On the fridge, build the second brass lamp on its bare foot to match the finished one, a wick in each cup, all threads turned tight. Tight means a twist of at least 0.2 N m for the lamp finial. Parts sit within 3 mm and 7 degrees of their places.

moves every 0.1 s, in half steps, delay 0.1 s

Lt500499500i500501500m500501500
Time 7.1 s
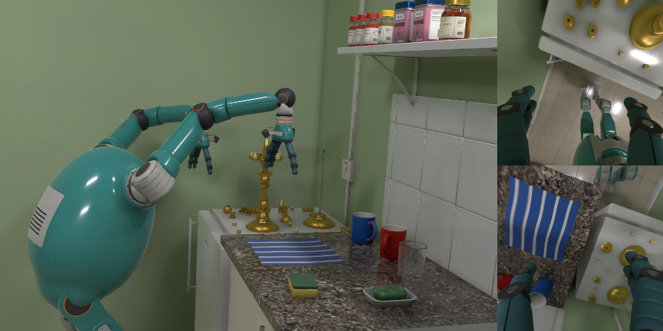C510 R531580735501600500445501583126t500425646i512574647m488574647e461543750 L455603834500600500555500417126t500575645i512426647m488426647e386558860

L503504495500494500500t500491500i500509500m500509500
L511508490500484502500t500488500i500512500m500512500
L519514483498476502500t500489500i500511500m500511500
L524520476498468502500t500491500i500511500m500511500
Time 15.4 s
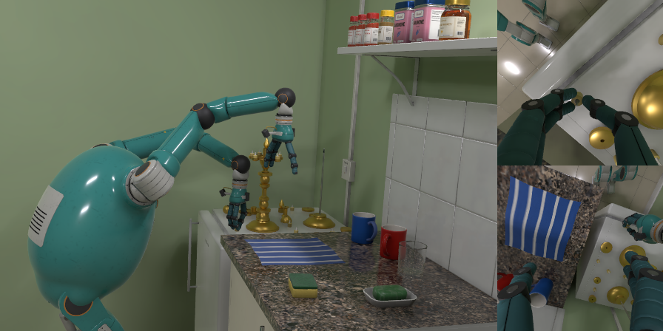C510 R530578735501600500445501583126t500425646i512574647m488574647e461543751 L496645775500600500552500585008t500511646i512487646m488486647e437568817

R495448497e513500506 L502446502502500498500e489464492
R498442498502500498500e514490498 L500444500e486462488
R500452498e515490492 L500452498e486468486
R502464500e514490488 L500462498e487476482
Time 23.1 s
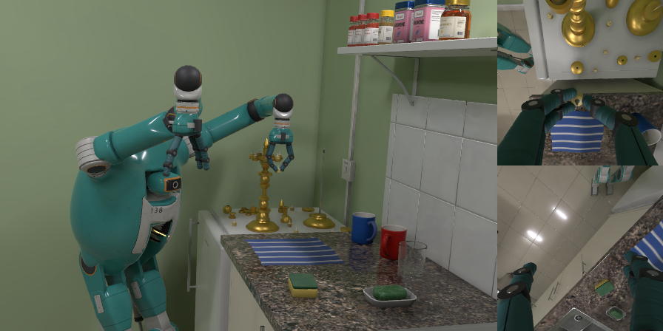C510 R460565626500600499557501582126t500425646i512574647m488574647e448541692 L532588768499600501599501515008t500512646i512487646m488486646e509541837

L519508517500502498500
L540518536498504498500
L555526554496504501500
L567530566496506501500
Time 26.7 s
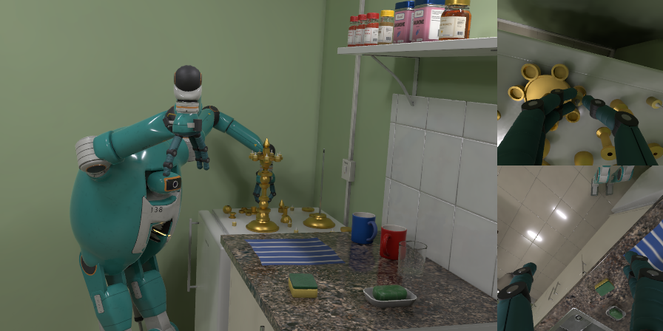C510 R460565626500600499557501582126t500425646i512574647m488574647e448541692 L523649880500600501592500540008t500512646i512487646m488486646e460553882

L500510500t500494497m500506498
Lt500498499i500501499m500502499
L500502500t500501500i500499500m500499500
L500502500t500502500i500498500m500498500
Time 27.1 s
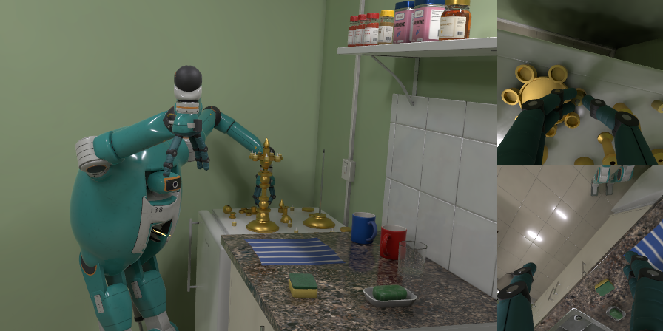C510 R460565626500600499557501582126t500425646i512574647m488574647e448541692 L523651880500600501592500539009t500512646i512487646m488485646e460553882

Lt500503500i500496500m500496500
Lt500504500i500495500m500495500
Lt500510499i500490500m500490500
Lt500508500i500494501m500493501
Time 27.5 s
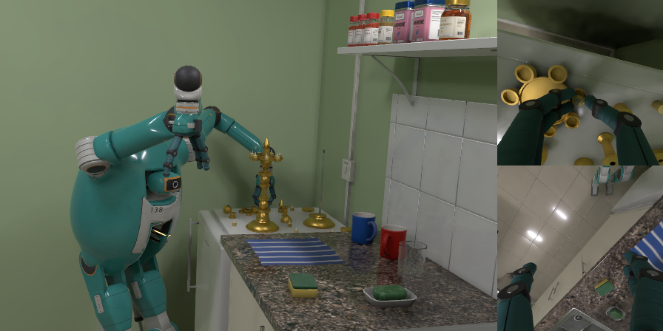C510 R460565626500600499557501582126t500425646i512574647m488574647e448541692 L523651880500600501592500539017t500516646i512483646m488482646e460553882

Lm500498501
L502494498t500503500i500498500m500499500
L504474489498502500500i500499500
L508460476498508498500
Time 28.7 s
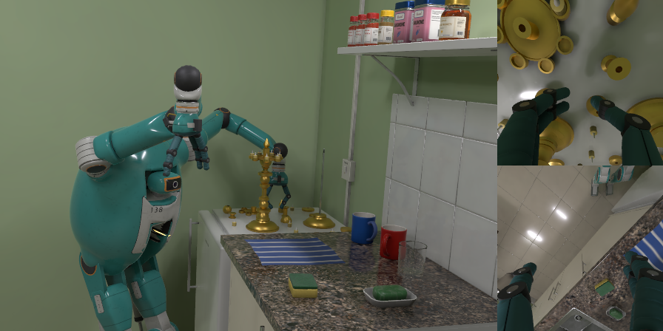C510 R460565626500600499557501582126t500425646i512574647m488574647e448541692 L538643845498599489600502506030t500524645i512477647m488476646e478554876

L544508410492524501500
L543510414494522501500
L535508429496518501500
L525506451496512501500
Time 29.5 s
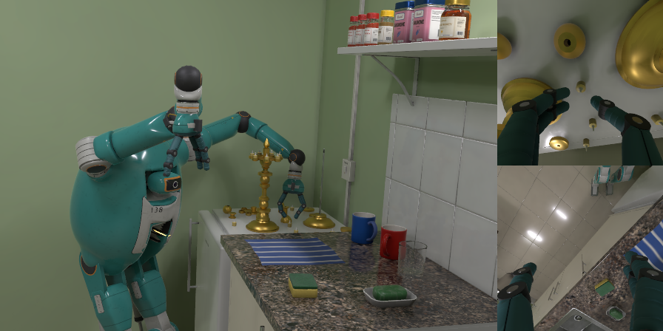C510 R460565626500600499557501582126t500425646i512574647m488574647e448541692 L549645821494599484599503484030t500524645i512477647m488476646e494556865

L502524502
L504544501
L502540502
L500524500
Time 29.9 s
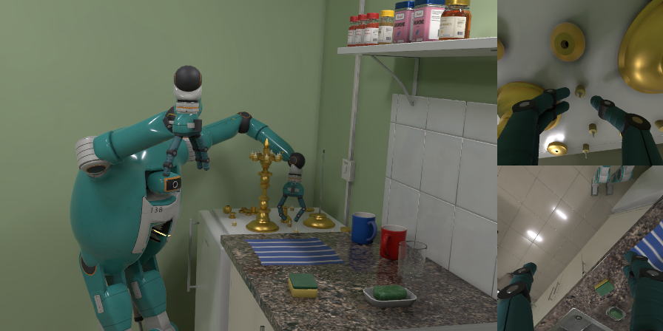C510 R460565626500600499557501582126t500425646i512574647m488574647e448541692 L549651821494599484599503484030t500524645i512477647m488476646e497557863

L500512502
hold
L500500500
Lt500496500i500504500m500504500
Lt500495500i500505500
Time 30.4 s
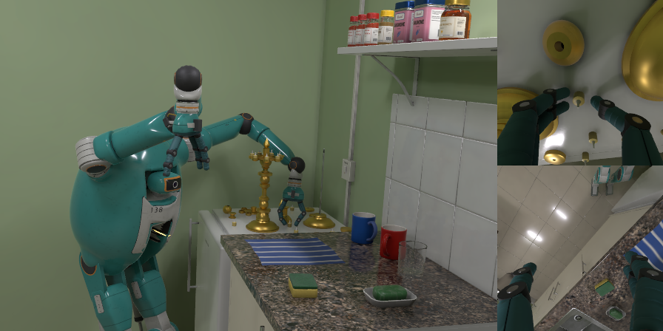C510 R460565626500600499557501582126t500425646i512574647m488574647e448541692 L549654821494599484599503484030t500524645i512477647m488476646e497558863

Li500505500m500504500
Lt500495500i500505500m500504500
Lt500495500i500505500m500504500
Lt500495500i500505500m500504500
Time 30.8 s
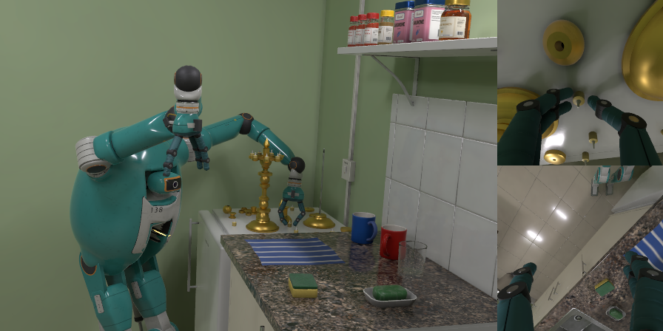C510 R460565626500600499557501582126t500425646i512574647m488574647e448541692 L549653821494599484599503484019t500518645i512483647m488481646e497557863

Lt500495500i500505500m500504500
Lt500495500i500505500m500504500
Lt500495500i500505500m500504500
Lt500499500i500501500m500501500
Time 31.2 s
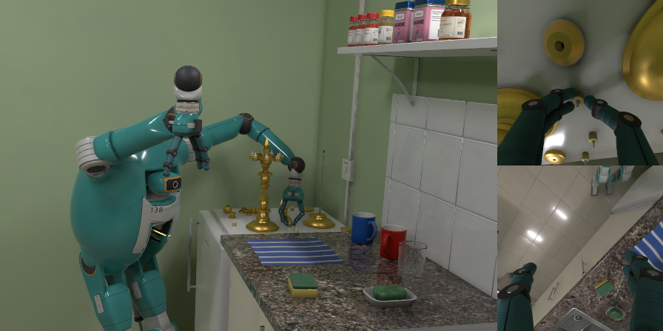C510 R460565626500600499557501582126t500425646i512574647m488574647e448541692 L549653821494599484599503484010t500513646i512488647m488485647e497557863

Lt500496498i500503498m500502499
Lt500493497i500506497m500505498
Lt500491496i500507497m500507498
hold
Lt500491496i500507497
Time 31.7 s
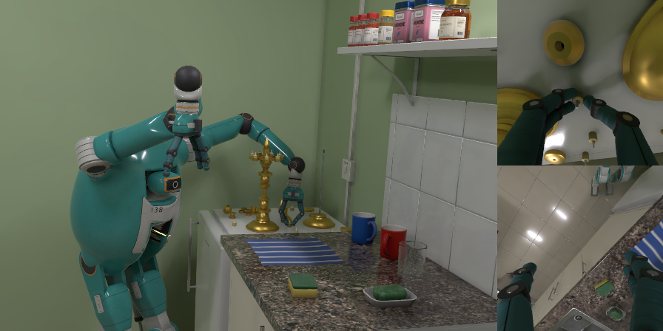C510 R460565626500600499557501582126t500425646i512574647m488574647e448541692 L549653821494599484599503484008t500512645i512488647m488486647e497557863

hold
Lt500492497
L498496500
L495476507498502500500
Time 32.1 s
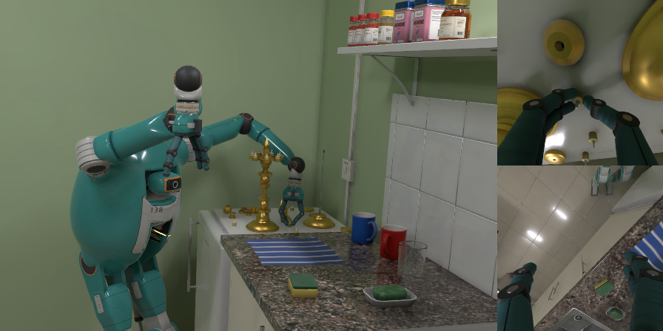C510 R460565626500600499557501582126t500425646i512574647m488574647e448541692 L549653821494599484599503484008t500512645i512488646m488486647e497557863

L491456520496504501500
L477450546492508501500
L465454572488514504500
L457468586492520503500e436498541
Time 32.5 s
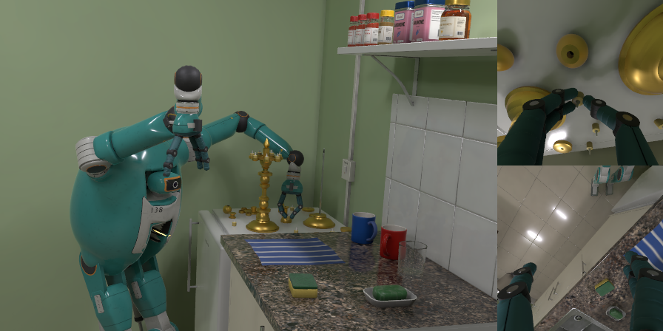C510 R460565626500600499557501582126t500425646i512574647m488574647e448541692 L546644828493598480598503479008t500512645i512489646m488486647e487555870

L455484588498522500500i500506498m500507497e439502536
L453500587506524499500e444500529
L452508589510526496500e447496523
L452512589510526496500e449498520
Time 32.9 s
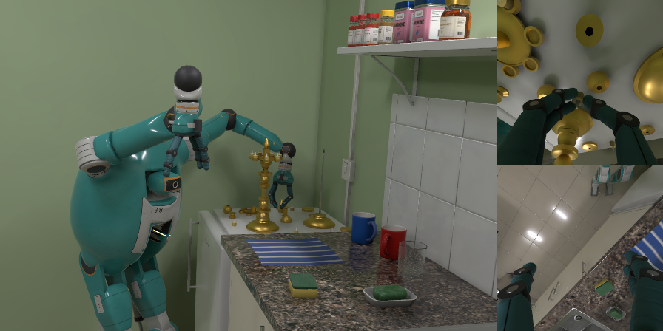C510 R460565626500600499557501582126t500425646i512574647m488574647e448541692 L536642848490598482593503462008t500512645i512488646m488486646e474555877

L455508586506524499500e452500518
L464504569502518500500
L474504551502512500500
L488500526500506500500
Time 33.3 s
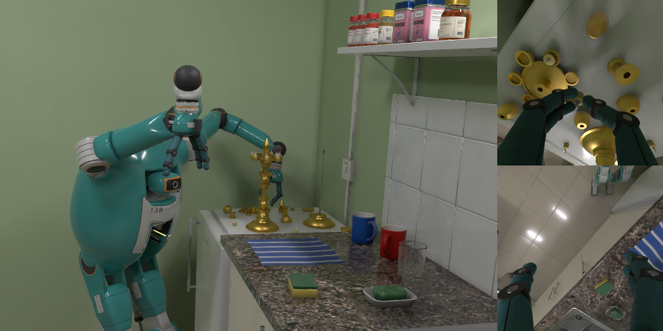C510 R460565626500600499557501582126t500425646i512574647m488574647e448541692 L527643865489599487586503448008t500512645i512488646m488486646e466554881

L497500509500502502500
L500500500
hold
L500502500
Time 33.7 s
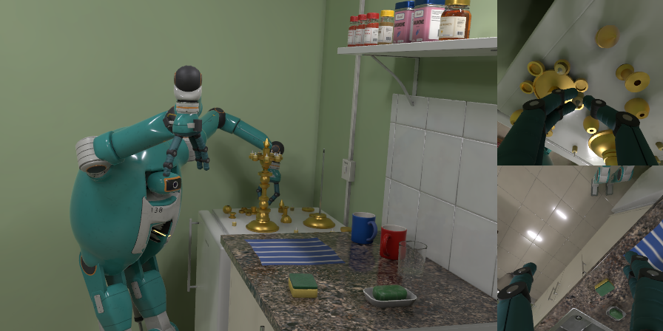C510 R460565626500600499557501582126t500425646i512574647m488574647e448541692 L526643867488598488584504447008t500512645i512488646m488486646e466554881

L502518500
L502534500
L502534502
L502524502
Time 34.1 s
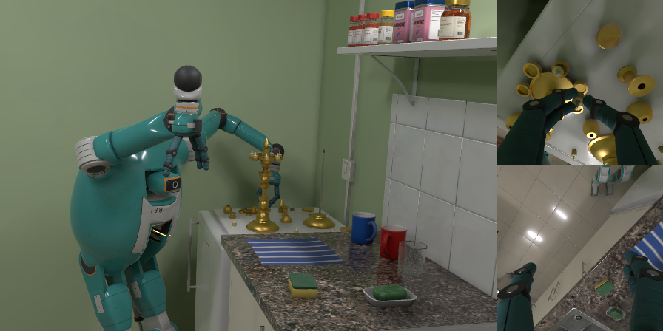C510 R460565626500600499557501582126t500425646i512574647m488574647e448541692 L526648867487598488584504447008t500512645i512488646m488486646e469555880

L500516500
L500510498t500494498i500505499m500505498
L500506500t500498499i500502499m500502499
Lt500501500i500499500m500499500
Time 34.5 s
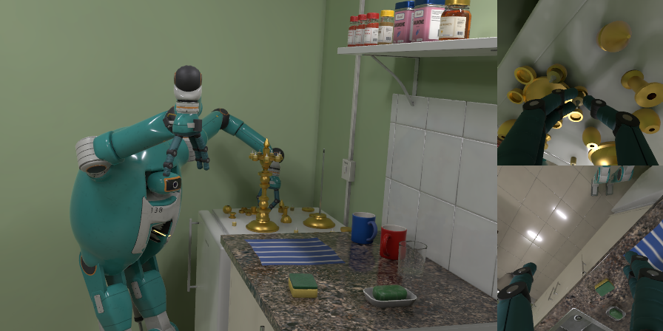C510 R460565626500600499557501582126t500425646i512574647m488574647e448541692 L526651868488598488584504447008t500513645i512489646m488486646e470555879

L500506500t500502500i500497500m500498500
Lt500503500i500496501m500496500
Lt500504500i500494501m500495500
Lt500508500i500489502m500492500
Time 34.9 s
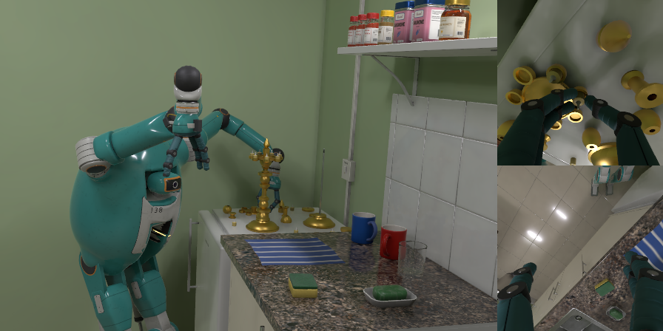C510 R460565626500600499557501582126t500425646i512574647m488574647e448541692 L526651868488598488584504447013t500516646i512488645m488483646e470555879

Li500487502m500496500
Li500486502
Li500493501
Li500501500
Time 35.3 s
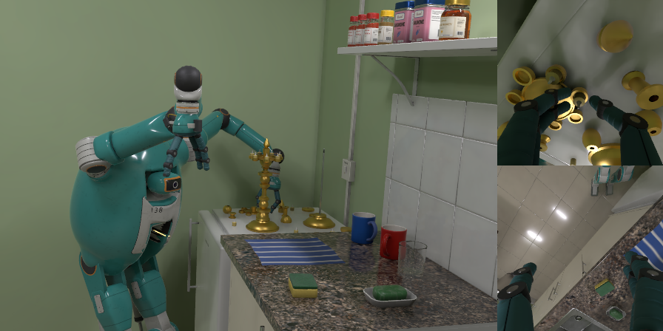C510 R460565626500600499557501582126t500425646i512574647m488574647e448541692 L526652868487598488584504447029t500523646i512476647m488478646e470555879

hold
hold
hold
L503474495500498500500t500502500i500499500m500498500
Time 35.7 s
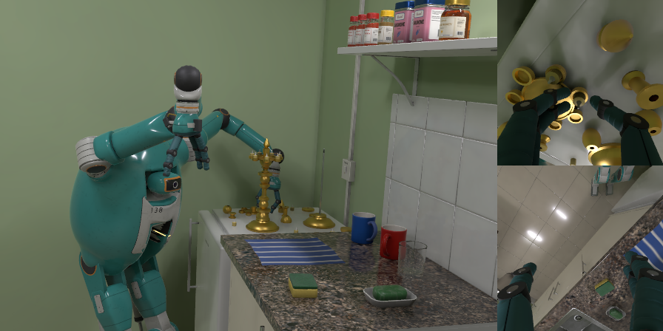C510 R460565626500600499557501582126t500425646i512574647m488574647e448541692 L526652868488598488584504447028t500523646i512478647m488478646e470555879

L506448489498494500500e481500507
L510430474495488505500e486500504
L519422456493480507500i500499500e500498500
L526422447491474509500e512498496
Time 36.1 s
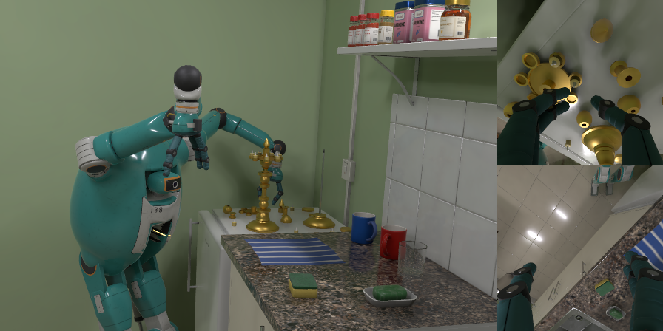C510 R460565626500600499557501582126t500425646i512574647m488574647e448541692 L529637862487598484589505455031t500525646i512477647m488476647e468555880

L529426443489472510500
L530436434489472510500
L535446428489472510500
L542468420493474507500
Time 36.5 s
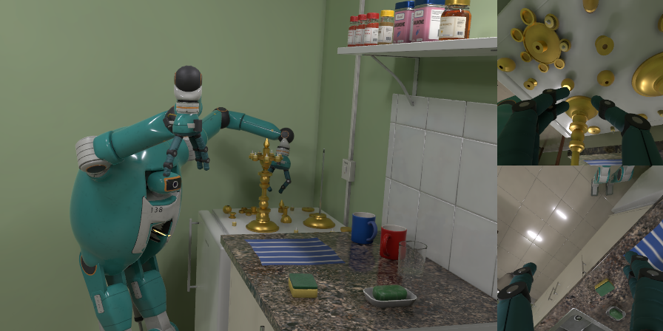C510 R460565626500600499557501582126t500425646i512574647m488574647e448541692 L536623847485595473596508475031t500525646i512476647m488476647e473554878

L545492414497478507500
L545514414499482506500
L543528416501484504500
L539536417497482505500
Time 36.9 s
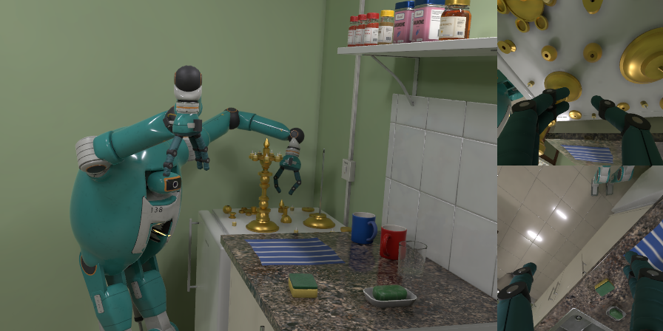C510 R460565626500600499557501582126t500425646i512574647m488574647e448541692 L545625828485594470599513489031t500525646i512476647m488476647e486554871

L535542417493482505500
L527548419486480504500
L521552420482478503500
L516554422478476504500
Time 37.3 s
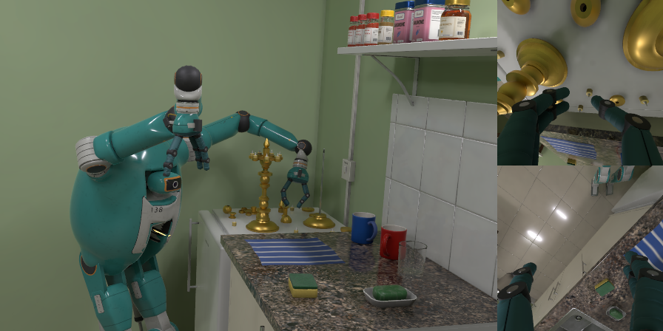C510 R460565626500600499557501582126t500425646i512574647m488574647e448541692 L552635809486590459599516503031t500525646i512476647m488476647e497556864

L510556425476474502500
L507548440480478501500
L505532459486484500500
L503516479492492499500
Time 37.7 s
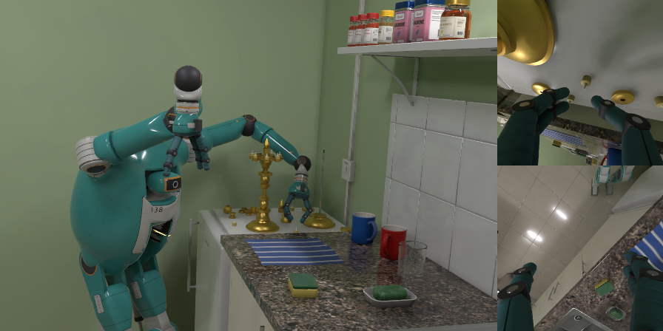C510 R460565626500600499557501582126t500425646i512574647m488574647e448541692 L554645796492583445597520516031t500525646i512476647m488476647e501559860

hold
L500500500
hold
L500504500
L500524500
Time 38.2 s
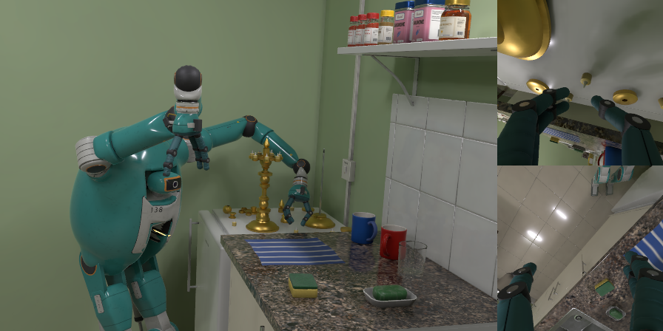C510 R460565626500600499557501582126t500425646i512574647m488574647e448541692 L554645795493583444597520517031t500525646i512476647m488476647e502560860

L500542502
Re500498500 L500538502e512506488
L500524500
L500510500
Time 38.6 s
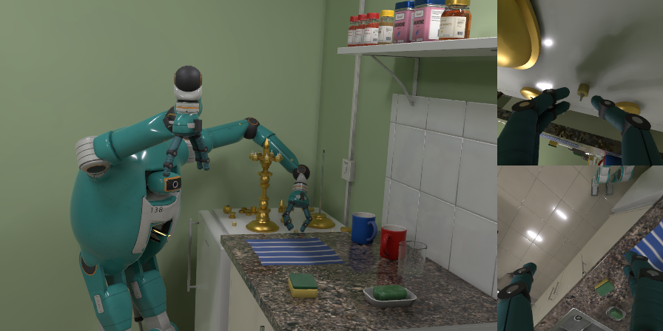C510 R460565626500600499557501582126t500425646i512574647m488574647e448540692 L554653795493583444597520517031t500525646i512476647m488476647e504562857

hold
hold
Lt500495500i500505500m500504500
Lm500505500
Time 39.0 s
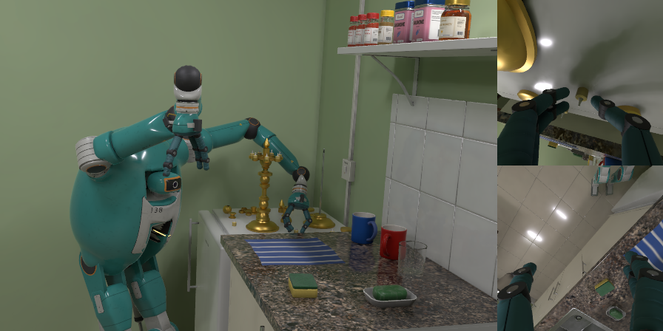C510 R460565626500600499557501582126t500425646i512574647m488574647e448540692 L554653795493583444597519517030t500524646i512477647m488477647e504562857

Lt500495500i500505500
Lt500495500i500506500m500505500
Lt500495500i500505500m500505500
Lt500495500i500506500m500505500
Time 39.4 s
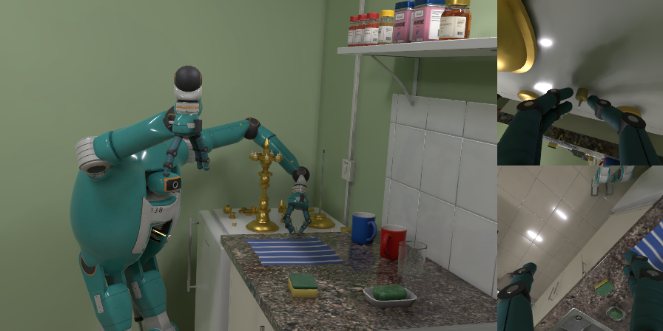C510 R460565626500600499557501582126t500425646i512574647m488574647e448540692 L553654795493583444597520517017t500517646i512484647m488483647e504562857

Lt500495500i500506500m500505500
Lt500499500i500501500m500505500
Lm500505500
Lm500505500
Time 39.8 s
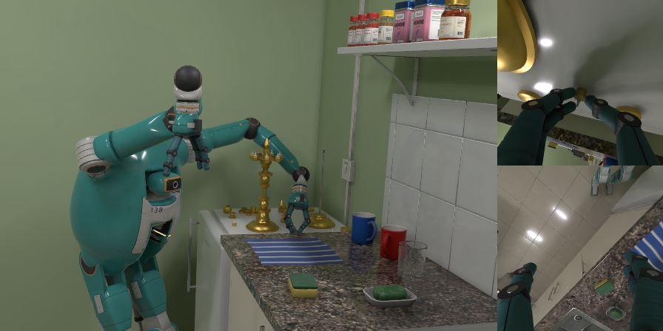C510 R460565626500600499557501582126t500425646i512574647m488574647e448540692 L553653795493583444597520517012t500516646i512485647m488488647e504562857

Lm500505500
Lm500505500
Lt500498499i500502499m500501500
Lt500495498i500505498m500502499
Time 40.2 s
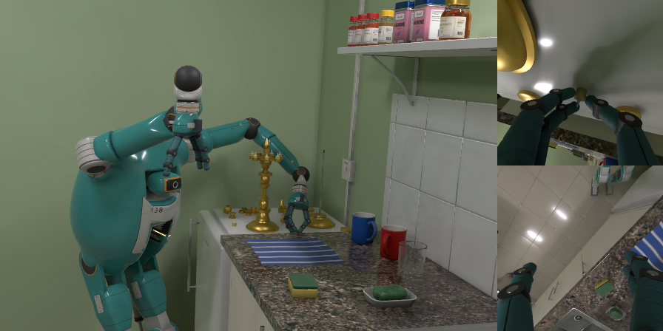C510 R460565626500600499557501582126t500425646i512574647m488574647e448540692 L553653795493583444597520517009t500516646i512485647m488493647e504562857

Lt500492497i500507498m500503498
Lt500490496i500509497m500505497
Lt500492497
hold
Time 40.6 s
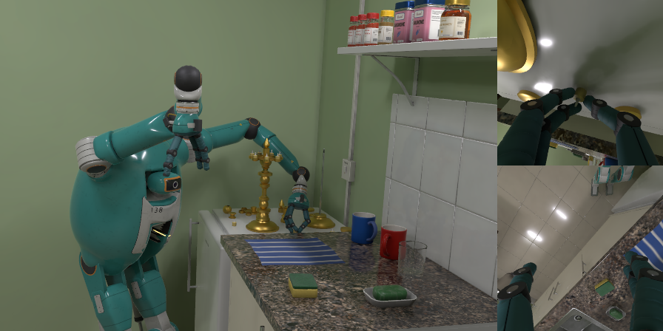C510 R460565626500600499557501582126t500425646i512574647m488574647e448540692 L553653795493583444597520517005t500513645i512485647m488497644e504562857

Li500510496
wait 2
L509476505500494500500
L522452513500488498500
L543446526498478498500
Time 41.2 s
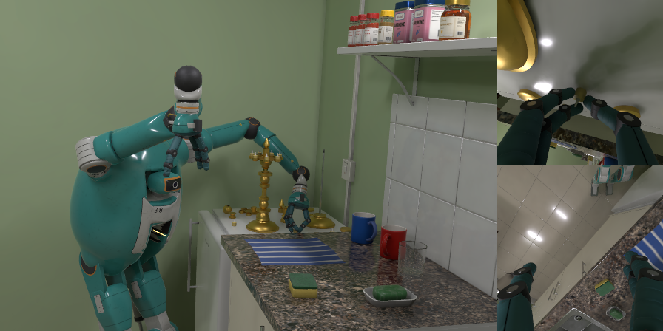C510 R460565626500600499557501582126t500425646i512574647m488574647e448540692 L555650796495583444596519520004t500513645i512485647m488498644e502560859

L556454533498468500500
L552468532498470500500
L538480522498478500500
L520490511
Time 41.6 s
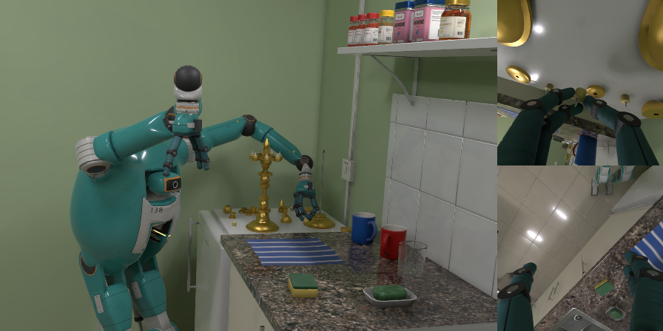C510 R460565626500600499557501582126t500425646i512574647m488574647e448540692 L566641802507582443590520538004t500513645i512485647m488498644e501559860

L507496503500496498500
hold
hold
hold
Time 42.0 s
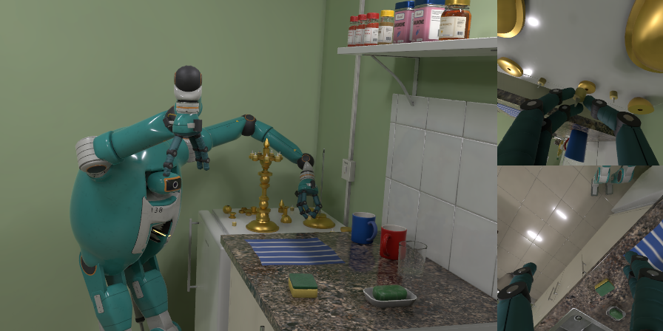C510 R460565626500600499557501582126t500425646i512574647m488574647e448540692 L568640803509582443589519541004t500513645i512485647m488498644e500559861

B500497505
B500493515
B501488525
B501483534
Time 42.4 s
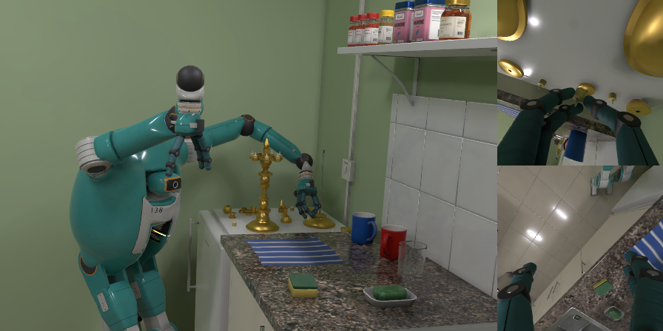C510 R463565627500600499554501584126t500425646i512574647m488574647e450540692 L565640806511582443588519544004t500513645i512485647m488498644e495559862

B502479543
B502475552
B503471559
B503468564
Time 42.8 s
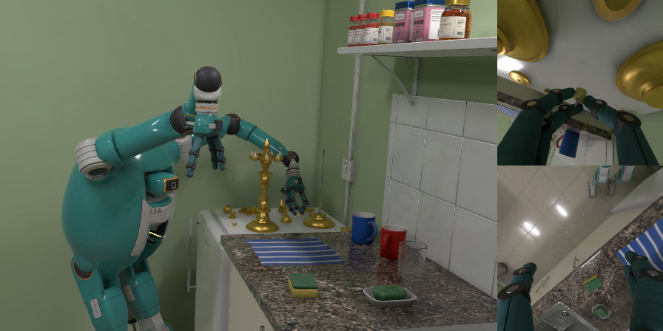C510 R477565628500600499542501591126t500425646i512574647m488574647e455540690 L553640821519582445581519556004t500513645i512485647m488498644e473559866

B503467569
B504465572
B504464574
B504464575
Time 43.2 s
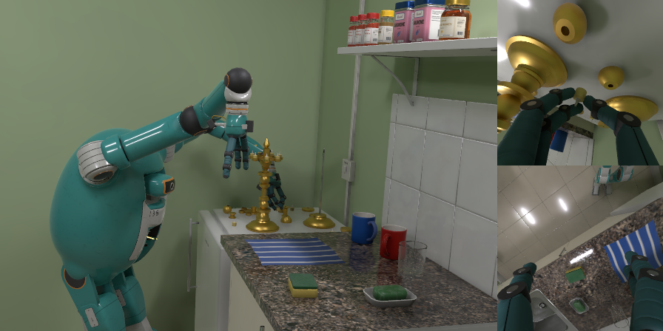C510 R498565634500600499522501598126t500425646i512574647m488574647e463540690 L531640838530581450567519572004t500513645i512485647m488498644e443559866

B504464574
Lt500494498i500511496 B504465571
B503468567
B503470563
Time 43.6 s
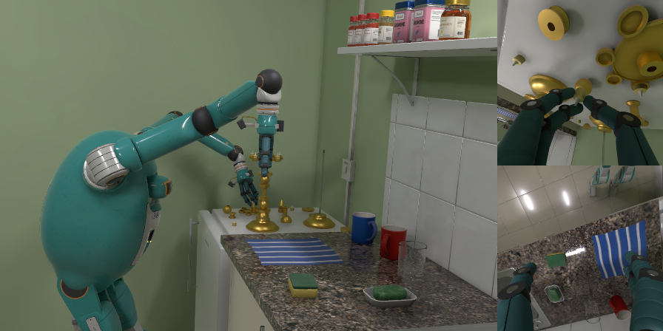C510 R518565645500600499499501600126t500425646i512574647m488574647e471540692 L504640851540581458549519585004t500513645i512485647m488498644e413559859

B503473557
B502476549
B501481540
B501485531
